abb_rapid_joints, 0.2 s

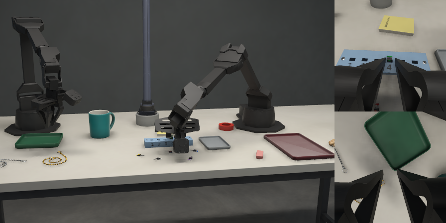R joints 30 0 118 -2 73 -34, 315 -334 870, -13 -12 -98, -89 44 7, 25. L joints 42 46 69 36 98 43, 301 90 813, -73 -11 -67, -12 99 -4, 17. Camera 1613 4 1227, -97 5 -24, 5 100 0
T_ROB_R: MoveAbsJ [29.5,-0.2,117.6,-2.2,72.7,-33.6], vmax, fine, tool0;
T_ROB_R: g_MoveTo 25.1;
T_ROB_L: MoveAbsJ [42.5,45.7,68.9,35.6,98.2,42.9], vmax, fine, tool0;
T_ROB_L: g_MoveTo 17.1;

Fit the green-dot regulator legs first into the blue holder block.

T_ROB_R: MoveAbsJ [31.5,3.9,112.2,-1.6,72.7,-32.4], vmax, fine, tool0;
T_ROB_R: g_MoveTo 24.9;
T_ROB_L: MoveAbsJ [42.0,43.7,68.9,35.6,99.6,43.5], vmax, fine, tool0;
T_ROB_L: g_MoveTo 16.9;
